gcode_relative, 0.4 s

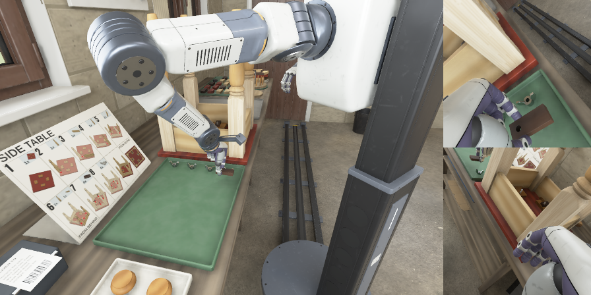R 477 -276 965, -12 7 -99, 17 98 5, 60, tips 15 9 124, 21 84 125, 4 85 126, -13 85 122, -28 87 109. L 263 294 820, 0 0 -100, -69 72 0, 10, tips 15 -29 124, 15 -66 125, 7 -44 64, -10 -41 58, -21 -40 52. Base. Camera -342 644 1284, 76 -45 -47, -52 -85 -3

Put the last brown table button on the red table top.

T1 G91 G1 X0.0 Y0.0 Z0.0 A0.0 B0.0 C0.0 S60.1
T2 G91 G1 X11.6 Y-0.1 Z27.4 A1.0 B2.4 C-1.3 S0.0
T2 M100 (ring) -0.9 -0.6 -0.7
T2 M100 (little) -0.5 -1.2 -1.0
